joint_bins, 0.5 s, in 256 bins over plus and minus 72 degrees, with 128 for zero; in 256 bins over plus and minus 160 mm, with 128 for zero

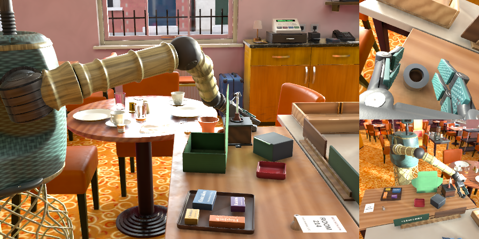R joints 103 -1 46 69 -126 -58 -68, 1032 69 841, 80 -25 -55, -30 -95 -1, 66. Torso joints 581. Base. Camera 18 -1481 1408, 37 88 -29, 92 -39 -2

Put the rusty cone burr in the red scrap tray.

139 131 133 132 138 125 119 150 128 128 128 128
